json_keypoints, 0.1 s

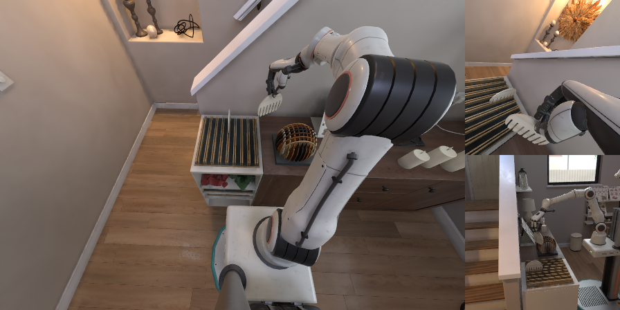R 698 -24 331, 4 4 -100, 87 49 5, 0, tips 21 56 176, 33 77 178, 9 77 178, -14 61 79, -31 60 72. Base. Camera 12 158 811, 54 2 -84, 3 -100 0
{"arm": {"points": [693.3, -28.8, 451.2, 689.2, -29.2, 330.9, 706.7, -19.3, 331.9], "thumb": [21.2, 55.6, 176.4], "index": [33.3, 76.6, 178.1], "middle": [9.1, 77.3, 177.6], "ring": [-14.1, 61.2, 79.4], "little": [-31.4, 59.6, 72.2]}, "base": [0.0, 0.0, 0.000]}

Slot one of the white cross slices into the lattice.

{"arm": {"points": [682.7, -77.8, 451.3, 678.4, -79.6, 331.0, 697.1, -72.6, 331.9], "thumb": [22.4, 68.1, 172.5], "index": [31.8, 69.2, 175.5], "middle": [8.5, 70.7, 174.6], "ring": [-14.3, 61.5, 79.1], "little": [-30.8, 59.5, 72.2]}}
